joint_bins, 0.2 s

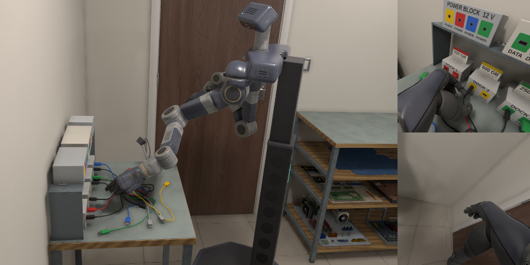R joints 27 5 -3 128 14 -98 -17, 390 -279 134, 0 0 -100, 100 0 0, 96, tips 15 -12 123, 21 106 124, 4 106 125, -13 107 122, -28 104 102. L joints 3 56 105 91 5 -65 -27, 440 569 78, 73 -15 -66, -20 -98 0, 11, tips 15 -29 124, 15 -65 125, 6 -43 74, -10 -40 66, -21 -39 59. Torso joints 661. Base. Camera -224 1760 834, 26 -90 -36, -95 -30 8

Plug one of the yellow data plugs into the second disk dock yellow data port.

128 128 128 128 128 128 128 255 128 128 128 128 128 128 128 128 128 128 128 128 128 128 128 144 123 108 127 122 94 121 29 128 128 128 128 128 128 128 128 128 128 128 128 128 128 128 128 128 128 128
